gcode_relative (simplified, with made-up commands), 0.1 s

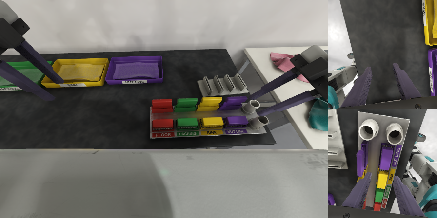R 336 -308 152, -1 39 -92, -100 -4 -1, 52. L 347 311 222, 0 0 -100, 100 1 0, 50. Base. Head 0 60. Camera 137 0 466, 50 0 -86, 0 -100 0

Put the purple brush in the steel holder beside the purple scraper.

T1 G91 G1 X4.8 Y-3.9 Z17.1 A-2.4 B-0.5 C0.5 S52.0
